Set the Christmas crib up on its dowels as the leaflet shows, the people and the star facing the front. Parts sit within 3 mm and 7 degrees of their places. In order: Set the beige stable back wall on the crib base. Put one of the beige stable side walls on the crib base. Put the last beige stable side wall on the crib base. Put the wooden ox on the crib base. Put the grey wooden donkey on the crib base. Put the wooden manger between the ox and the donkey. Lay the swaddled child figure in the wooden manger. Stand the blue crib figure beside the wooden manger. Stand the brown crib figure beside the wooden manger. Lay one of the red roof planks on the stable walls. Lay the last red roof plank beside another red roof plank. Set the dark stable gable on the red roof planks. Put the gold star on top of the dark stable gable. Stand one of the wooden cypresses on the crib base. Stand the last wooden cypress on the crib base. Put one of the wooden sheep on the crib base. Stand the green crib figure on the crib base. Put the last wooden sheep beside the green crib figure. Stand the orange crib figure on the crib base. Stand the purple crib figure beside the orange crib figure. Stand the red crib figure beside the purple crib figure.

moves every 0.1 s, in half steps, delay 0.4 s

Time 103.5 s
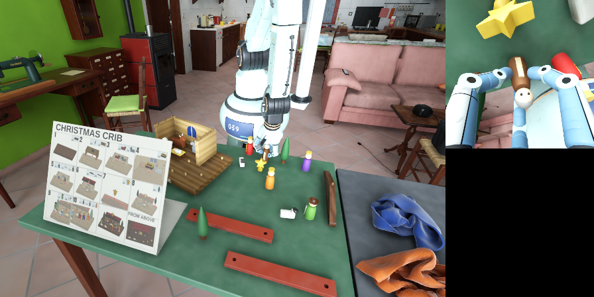C533 R545630447502595531456473586025t500480646i518510646m482510646e538484430

R500482500
R497460497
R486442486
R471432472
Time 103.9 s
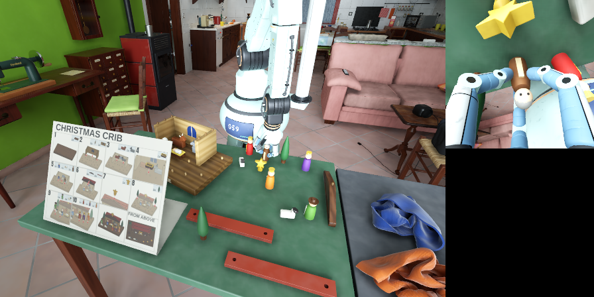C533 R545630447502595531456473586023t500481646i517510646m482509646e538484430

R452426454
R436424439
R423430433
R413436433500498500500
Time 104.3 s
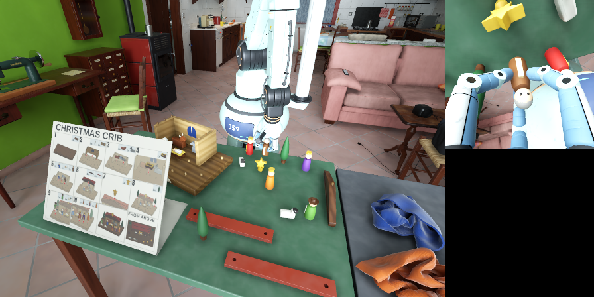C533 R543621445502595531456474586023t500481646i517510646m482509646e536477437

R406444435499498502500m513495494
R399450440499498502500
R390456448
R383464457499498502500
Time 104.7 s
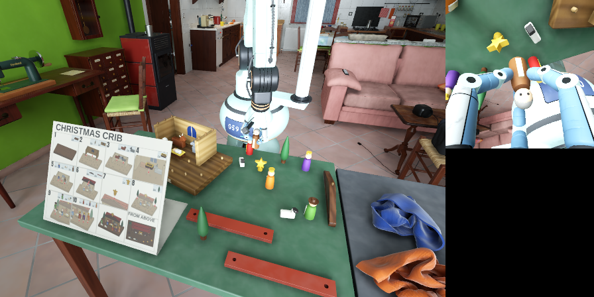C533 R526603431503595530455474586023t500481646i517510646m482509646e523466451

R380474471
R377484481499498502500
R377496491
R383510506499498502500
